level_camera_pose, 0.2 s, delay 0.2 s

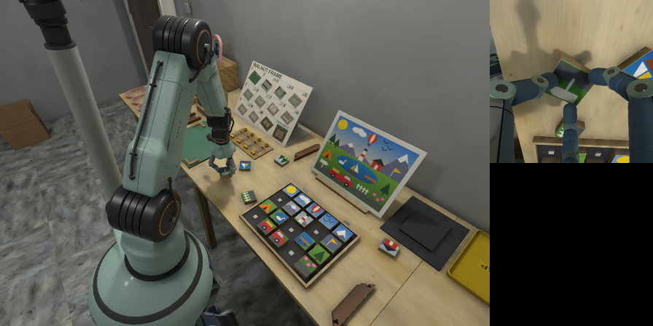R -106 738 751, 0 100 1, 98 0 22, 43, tips 0 -26 145, 28 14 147, -28 14 146. Base. Camera 805, -2 69 73, 100 4 0
R474685438500600501598500522043t500500500i500500500m500500500 B500500500

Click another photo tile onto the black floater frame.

R481682426500600501577500564028t500504499i488495496m512495496
